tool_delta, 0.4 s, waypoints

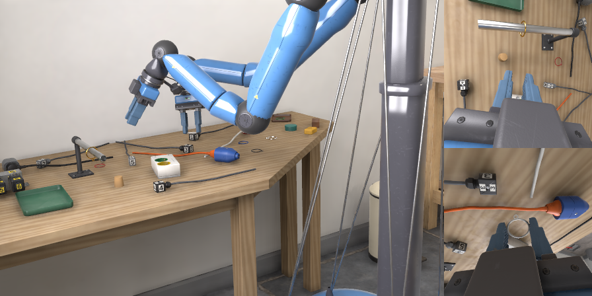R -128 477 1982, 3 95 -32, 97 -10 -22, 37. L -287 368 1710, -52 85 8, -29 -26 92, 20. Base. Camera 573, -1 27 96, 100 5 0

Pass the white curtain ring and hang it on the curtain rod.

R350511485491467474496 L447479436467465502500 B500500500
